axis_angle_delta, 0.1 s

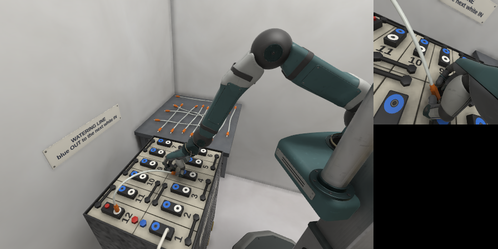R 230 559 874, -24 12 -96, 65 76 -6, 16, tips 17 25 106, 18 69 108, 6 44 74. Base. Camera -311 544 1479, 84 -7 -54, -9 -100 -1

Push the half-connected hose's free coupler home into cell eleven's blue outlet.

position: -0.2 0.1 -0.2; rotation: -0.17 -0.22 0.96 0.2; gripper: 1.6; thumb: 0.0 -0.1 0.0; index: 0.0 0.0 0.0; middle: 0.0 0.0 -0.1
